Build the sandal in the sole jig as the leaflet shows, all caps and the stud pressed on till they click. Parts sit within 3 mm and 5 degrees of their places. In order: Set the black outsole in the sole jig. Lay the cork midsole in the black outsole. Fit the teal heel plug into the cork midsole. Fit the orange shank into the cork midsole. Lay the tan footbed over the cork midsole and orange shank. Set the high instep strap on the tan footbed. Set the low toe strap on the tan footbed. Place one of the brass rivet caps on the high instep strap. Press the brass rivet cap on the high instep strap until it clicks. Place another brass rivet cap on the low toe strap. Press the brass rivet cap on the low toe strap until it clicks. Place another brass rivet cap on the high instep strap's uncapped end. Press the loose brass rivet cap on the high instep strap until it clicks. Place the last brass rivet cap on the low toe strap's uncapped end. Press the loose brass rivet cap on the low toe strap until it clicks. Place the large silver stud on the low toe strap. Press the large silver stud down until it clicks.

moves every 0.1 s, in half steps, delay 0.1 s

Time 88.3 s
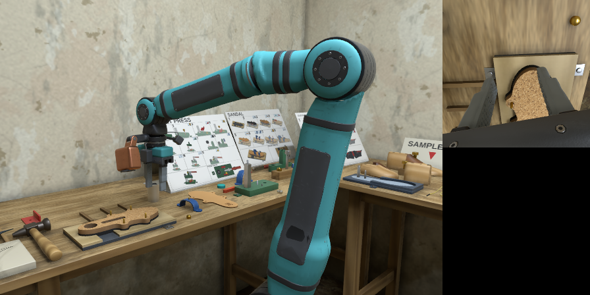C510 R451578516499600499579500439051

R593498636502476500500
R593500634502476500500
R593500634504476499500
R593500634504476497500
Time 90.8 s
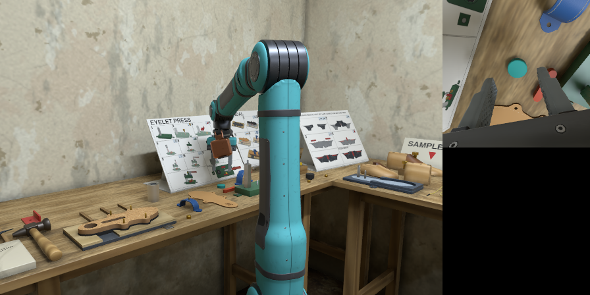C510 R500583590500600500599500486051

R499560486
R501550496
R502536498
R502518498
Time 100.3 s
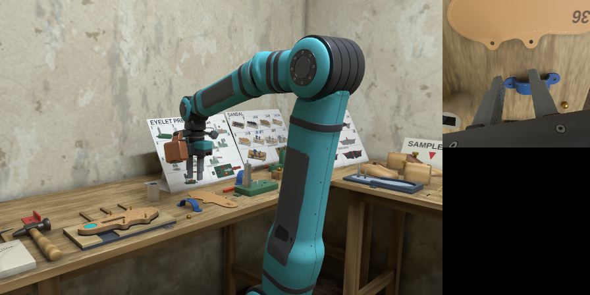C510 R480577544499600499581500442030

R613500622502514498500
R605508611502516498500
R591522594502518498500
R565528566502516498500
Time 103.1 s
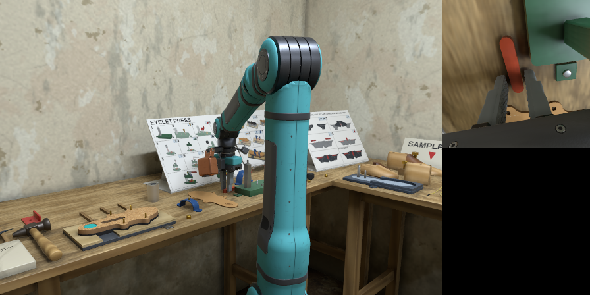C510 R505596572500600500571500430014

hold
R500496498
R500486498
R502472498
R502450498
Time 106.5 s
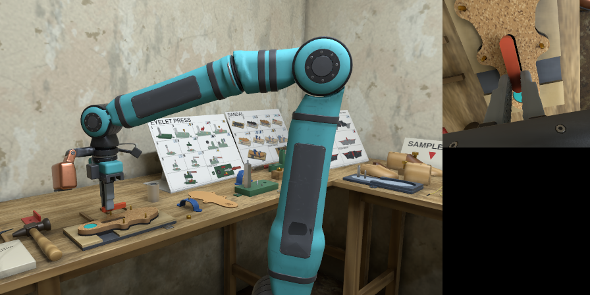C510 R422582479500600501566500425013

R500500498
hold
R502500500
hold
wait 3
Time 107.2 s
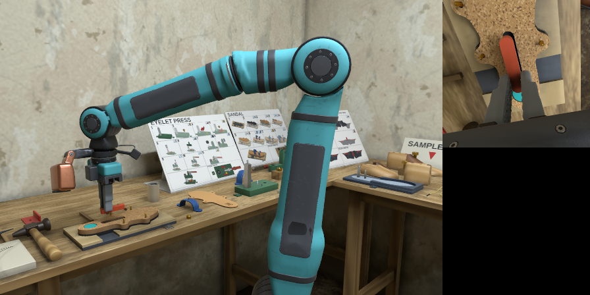C510 R422582479500600500566500425013

R502498502
hold
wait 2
R500504498491500498500
R499510496481500498500
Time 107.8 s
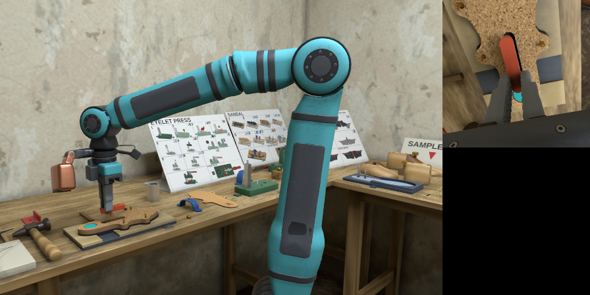C510 R422582479500600500566500425013

R497516495474500495500
R497516495474500495500
R499516496479500496500
R500516498483498497500
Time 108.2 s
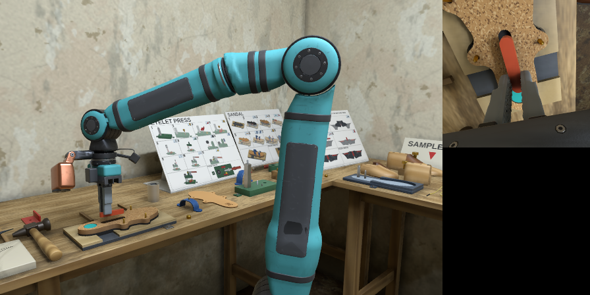C510 R421585478503599486566488426013

R502512500
R502508502
R505504505
R506504507505502503500
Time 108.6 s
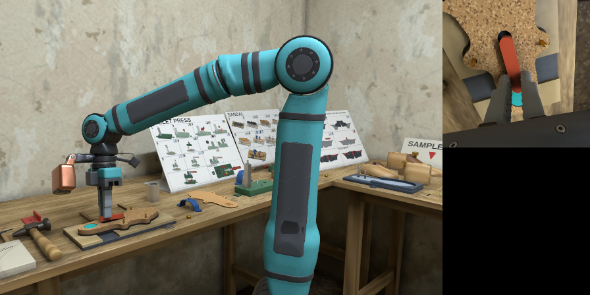C510 R421587478504598481566483427013

R506504507512502508500
R505504505518502510500
R504504501522500510500
R502504500522502506500
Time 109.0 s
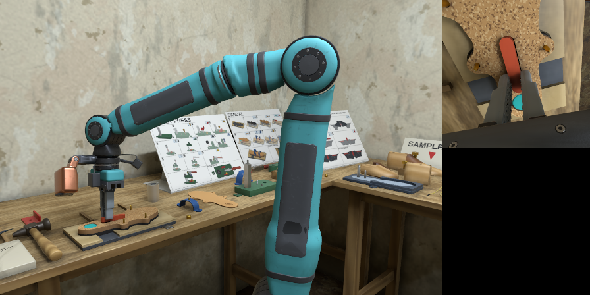C510 R422588479500599488566491425013

R502506498519500502500
R501506496514500499500
hold
R502504498
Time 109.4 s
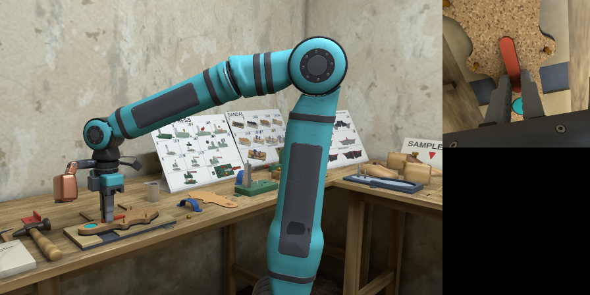C510 R422590479498600498566500425013

hold
hold
hold
R502498498502500500510
R502498498502500500509
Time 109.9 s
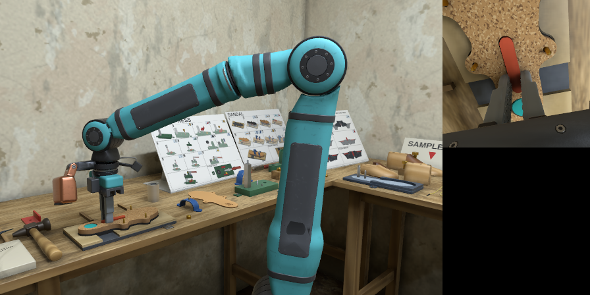C510 R422590479499600499566500425013

hold
hold
R500494500500500500540
R502468502500500500540
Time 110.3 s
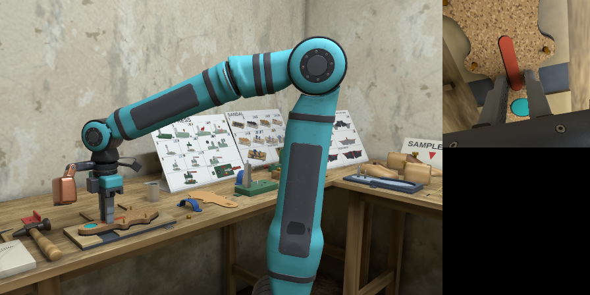C510 R422590479499600500566500425022

R502438502500500498540
R502418502502500498540
R502418502502500500526
R500442500
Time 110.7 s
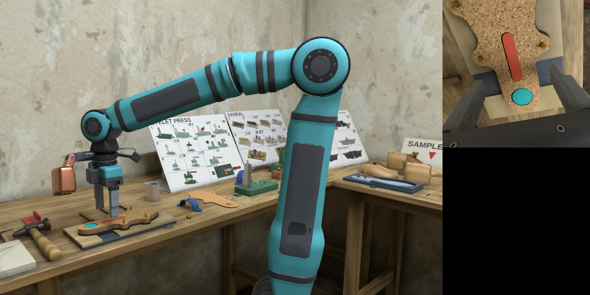C510 R422582479500600500566500425089

R502466500
hold
hold
hold
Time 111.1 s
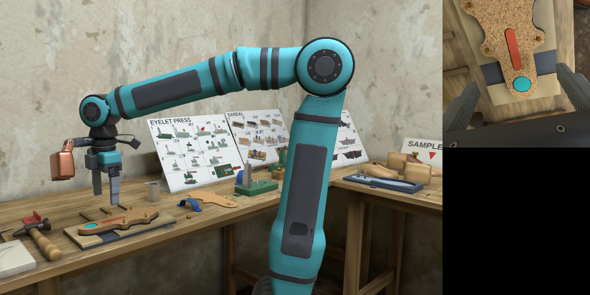C510 R422575479500600501566501425094

R538500537500524500500
R575502574500546500500
R605502605498566500500
R610502610500568500500
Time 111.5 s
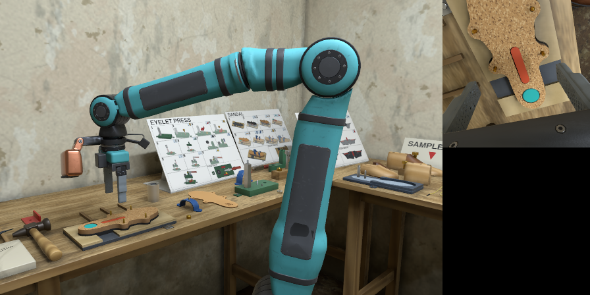C510 R429575487500600500553500415094

R609504612500570500500
R611504612502568498500
R611504612502568498500
R610504610502568498500
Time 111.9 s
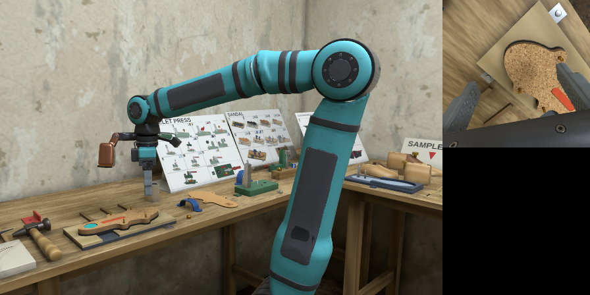C510 R447576506499600499514499401094

R610506610502570500500
R610504610502570500500
R611504612502570498500
R611504612502568498500
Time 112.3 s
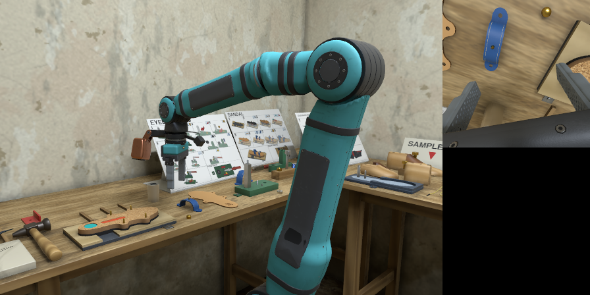C510 R466577525499600499472499404094

R611506612502568498500
R608510606504566497500
R590524590504558497500
R567536566502546498500
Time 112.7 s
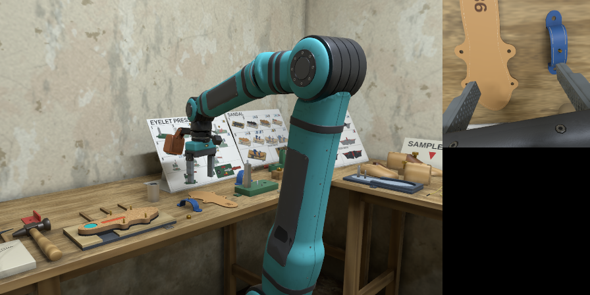C510 R484578544499600499436499423094

R541532539502528498500
R520518518
hold
hold
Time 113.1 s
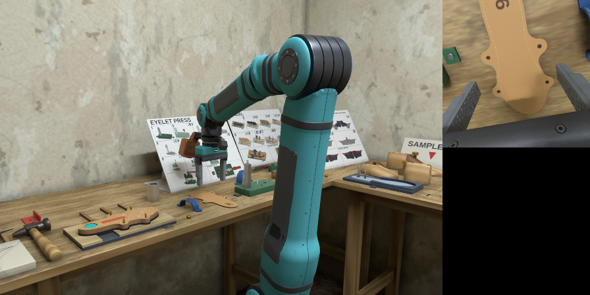C510 R491583552500600500424500435094

hold
R502498500
hold
R498512502500502500500
R493536507
R490558510
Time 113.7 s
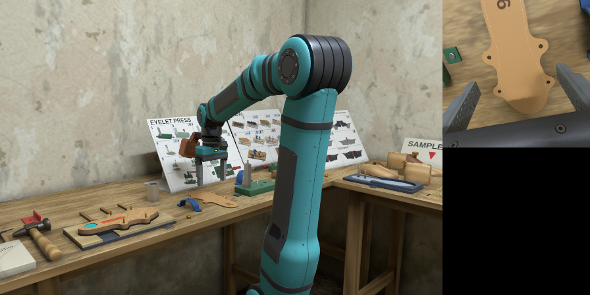C510 R491584552500600500424500434094

R494564509
R496556503
R502542498
R502528498
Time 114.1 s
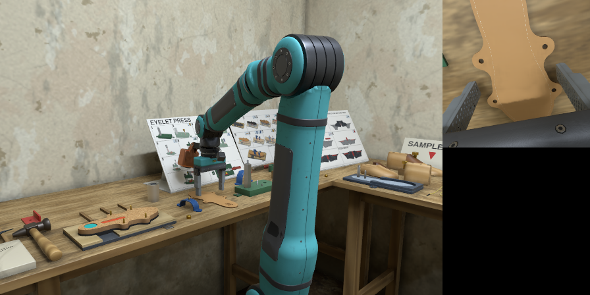C510 R490594553500600500424500435094

hold
hold
hold
R500498498500500500460
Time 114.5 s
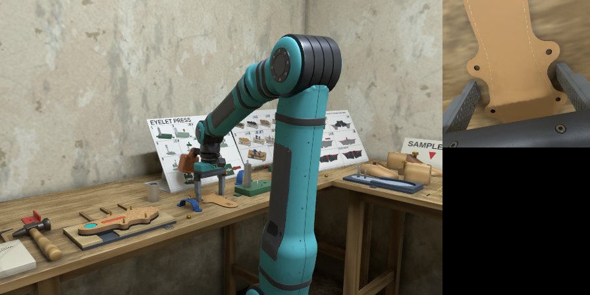C510 R490598553500600500424500435094

R500498498500500500460
R500498498500500500460
R502498498500500500490
R502492498500500500490
R502480500500500500490
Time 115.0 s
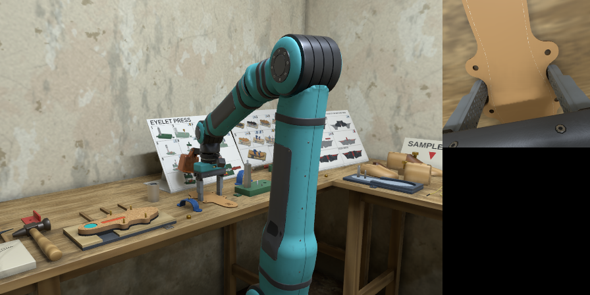C510 R490598553500600500424500435075

R502460500
R500440500
R500440498
R500458498
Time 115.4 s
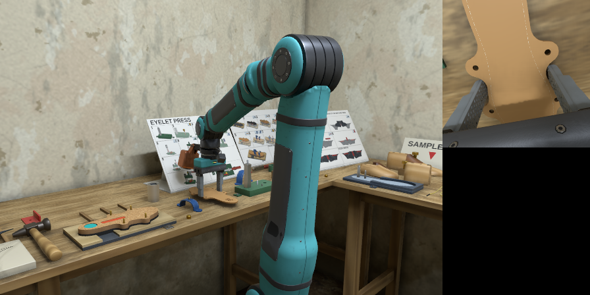C510 R490593553500600500424500435075

hold
hold
hold
hold
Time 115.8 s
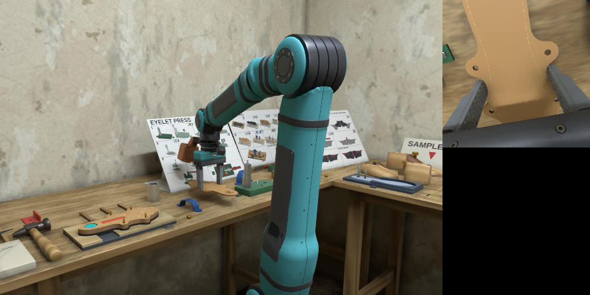C510 R490588553500600500424500435075

hold
R502498498
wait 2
R471464477502522500500
R440432455502546500500
R413410434502564500500
R403416428500568502500
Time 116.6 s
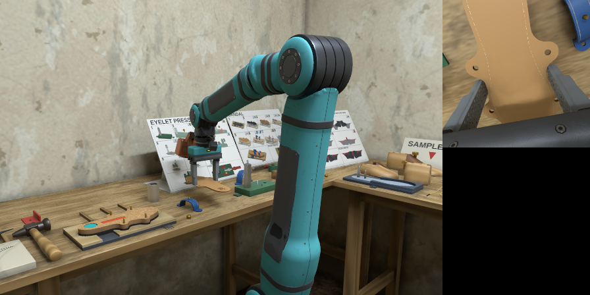C510 R484581549501600501415501448075

R397434425498570502500
R390452423498570502500
R387472417498570500500
R383486416498568500500
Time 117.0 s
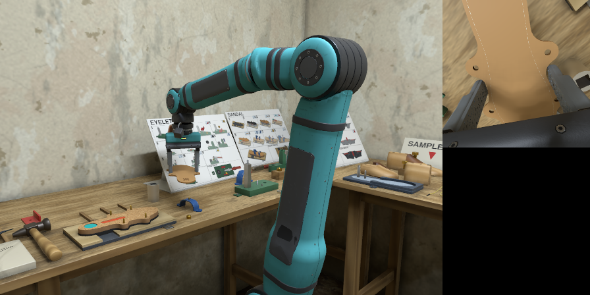C510 R463570534501600501400501493075

R382496414498566500500
R381500416498566502500
R383506416498568502500
R383512416498568502500
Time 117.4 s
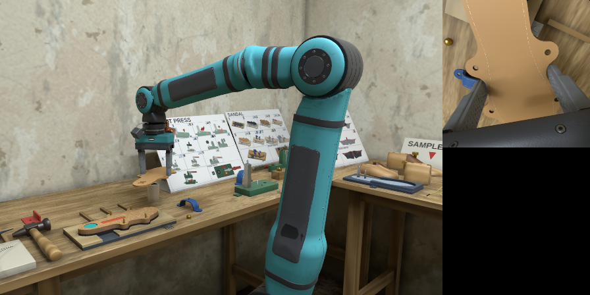C510 R445569522501600501404500528075

R387530417498570500500
R392546424498568500500
R414556438498558500500
R437552454498542502500
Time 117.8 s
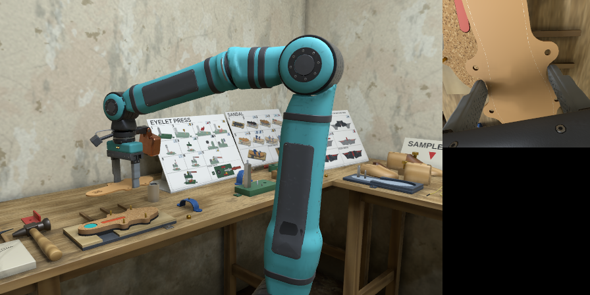C510 R426575508501600500424500565075

R464536473500524502500
R483520485500512502500
R495506495
hold
